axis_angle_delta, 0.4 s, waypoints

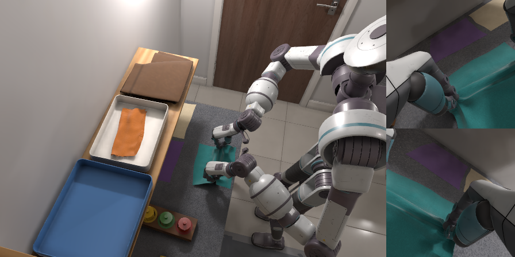R 447 -57 50, 1 4 -100, 100 1 1, 0, tips 21 47 152, 30 58 153, 4 59 153. L 441 130 50, 2 -5 -100, -100 -3 -1, 0, tips 21 -49 153, 31 -58 154, 6 -61 153. Base. Camera 420 898 1522, 10 -57 -82, -97 -23 4

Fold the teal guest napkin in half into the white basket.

right position: 0.0 0.0 2.1; rotation: 0.88 -0.47 0.01 0.7; thumb: 0.4 2.7 -1.1; index: -0.1 -1.7 -0.8; middle: 0.2 -0.8 -0.4
left position: 0.0 0.0 2.2; rotation: -0.90 -0.44 0.00 0.6; thumb: 0.5 -3.0 -1.3; index: -0.3 1.8 -0.8; middle: 0.0 0.6 -0.3
base: 0.0 0.0 0.0
